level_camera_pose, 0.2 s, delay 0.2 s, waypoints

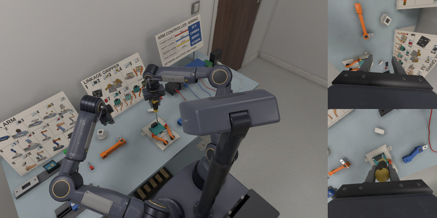R -98 806 720, -2 100 2, 94 1 33, 33. L -320 752 599, -2 90 43, -48 -39 79, 55. Base. Camera 1007, -5 76 65, 100 6 0
R475701430498600502594501533033 L420688400498590543452461579055 B500500500

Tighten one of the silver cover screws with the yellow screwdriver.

R475701430497600500527501596000 L420688400497590543452461579055
